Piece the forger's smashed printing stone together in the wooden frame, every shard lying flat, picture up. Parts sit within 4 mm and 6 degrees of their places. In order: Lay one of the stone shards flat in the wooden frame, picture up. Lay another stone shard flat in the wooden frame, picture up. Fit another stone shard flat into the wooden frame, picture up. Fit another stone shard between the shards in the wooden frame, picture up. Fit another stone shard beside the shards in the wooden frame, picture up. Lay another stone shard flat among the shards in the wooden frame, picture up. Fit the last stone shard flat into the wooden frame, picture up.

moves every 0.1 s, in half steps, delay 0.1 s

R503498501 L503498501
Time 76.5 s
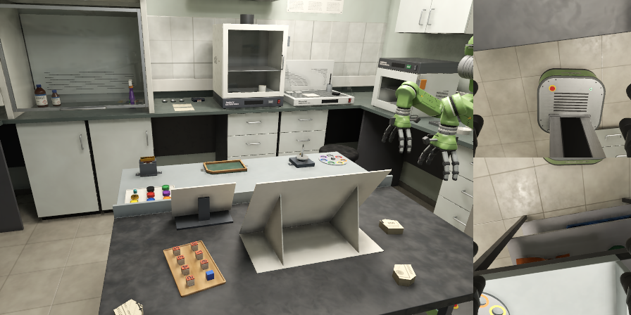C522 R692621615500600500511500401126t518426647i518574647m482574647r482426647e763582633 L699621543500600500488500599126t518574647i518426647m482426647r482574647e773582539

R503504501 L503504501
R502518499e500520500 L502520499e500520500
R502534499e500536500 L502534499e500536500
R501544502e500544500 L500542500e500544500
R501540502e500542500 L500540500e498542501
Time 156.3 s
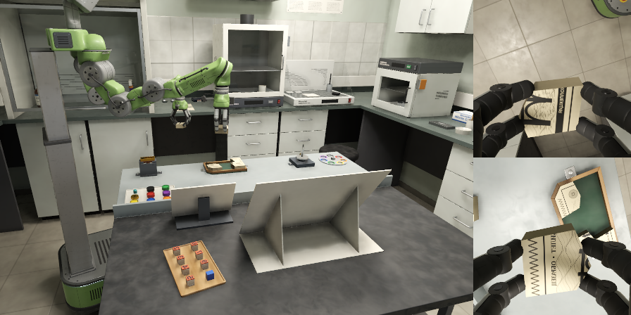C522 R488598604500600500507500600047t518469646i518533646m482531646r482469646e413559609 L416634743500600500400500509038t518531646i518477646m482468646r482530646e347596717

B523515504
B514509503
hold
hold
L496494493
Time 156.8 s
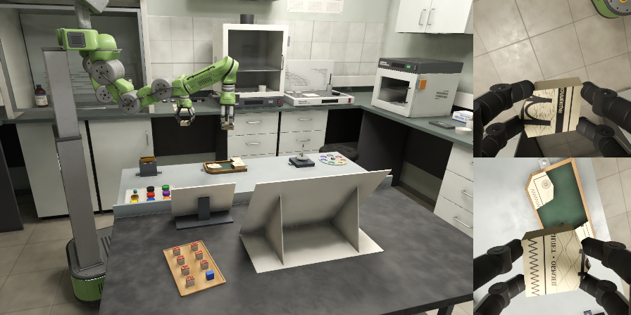C522 R491598612500600500506500600047t518469646i518533646m482531646r482469646e417559617 L419634751500600500400500508038t518531646i518477646m482468646r482530646e349596725

hold
hold
hold
hold
hold
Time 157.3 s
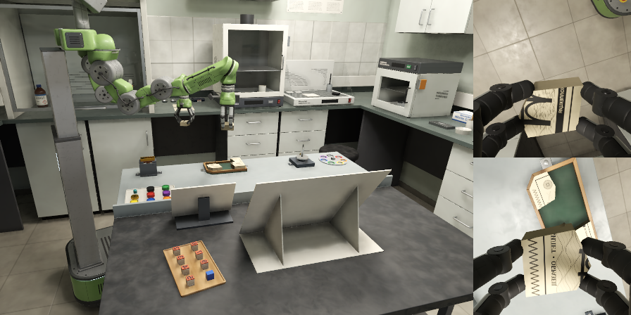C522 R491598612500600500506500600047t518469646i518533646m482531646r482469646e417559618 L419634751499600500400499508038t518531646i518477646m482468646r482530646e350596725

hold
hold
R496518500500494500500
R497546502500490500500
R497574502500484500500
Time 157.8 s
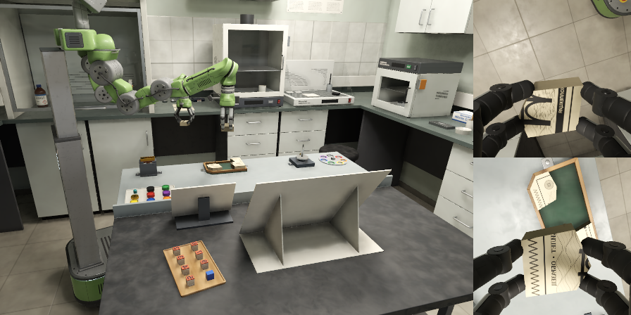C522 R491603612500600500502500600047t518469646i518533646m482531646r482469646e417563617 L419634751500600500400500508038t518531646i518477646m482468646r482530646e350596725

R496590500499480498500
R494602499499476498500
R494604499500476500500
R494600499500478500500
R496590500499480498500
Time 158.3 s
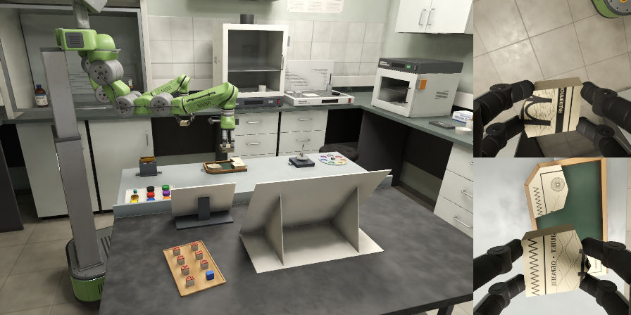C522 R491631611499600500481500598047t518469646i518533646m482531646r482469646e415581618 L419634751500600500400500508038t518531646i518477646m482468646r482530646e350596725

R497566502499484498500
R496542500499490498500
R496520500
R496504500500498500500
hold
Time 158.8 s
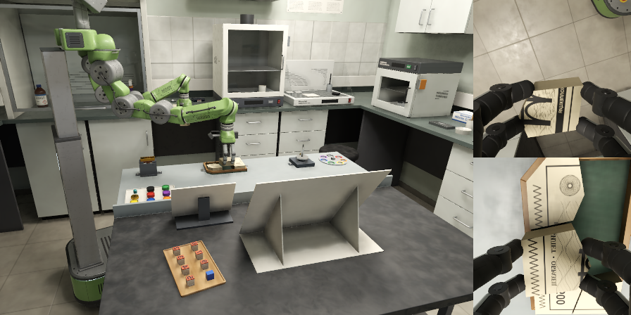C522 R491643612500600499473501596047t518469646i518533646m482531646r482469646e414587618 L419634751500600500400500508038t518531646i518477646m482468646r482530646e350596725

hold
hold
R497500502
R498504504
R498504504
R497504502
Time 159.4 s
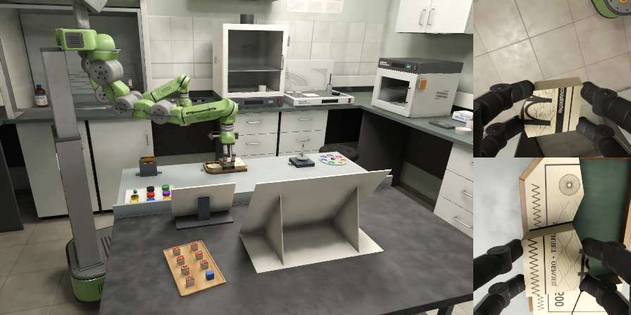C522 R491644612500600499473501596047t518469646i518533646m482531646r482469646e414587618 L419634751500600500400500508038t518531646i518477646m482468646r482530646e350596725

R496506500
R496508500
R497506502
R497504502
R497504502
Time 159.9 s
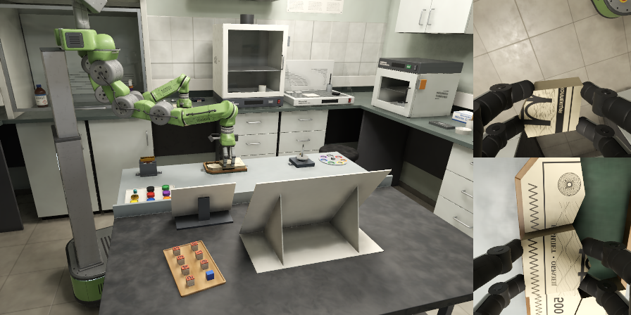C522 R491646612500600499473501596047t518469646i518533646m482531646r482469646e414589618 L419634751500600500400500508038t518531646i518477646m482468646r482530646e350596725

R496506500
R496506500
R496506500
R497506499
R499506498
